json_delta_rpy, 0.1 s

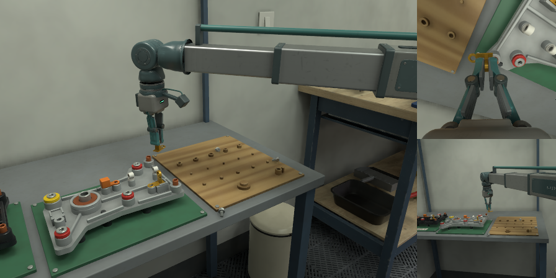R 580 -648 115, -1 0 -100, 86 51 -1, 5. Base. Camera 916 139 464, -50 -78 -38, -84 55 -1

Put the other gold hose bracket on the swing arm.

{"arm": {"position": {"x": 24.6, "y": 9.1, "z": 0.9}, "rotation": {"roll": 0.0, "pitch": 0.0, "yaw": -9.9}, "grip": 0.00}}
